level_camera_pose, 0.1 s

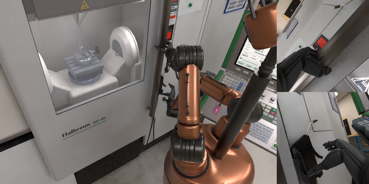R 246 1013 1165, -56 21 80, 71 -39 59, 81, tips 13 -10 103, 18 89 104, 3 90 105, -11 90 102. L 149 622 1098, -78 5 62, -62 0 -78, 24, tips 13 -19 104, 18 -54 104, 4 -56 104, -10 -55 102. Camera 2067, 4 67 74, 100 -5 0
R562753541444521580571461559081t500500500i500500500m500500500r500500500 L537655524422505562438500422024t500500500i500500500m500500500r500500500

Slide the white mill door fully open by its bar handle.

L536655525422505563437500422000t504463482i499518492m500508496r500499500
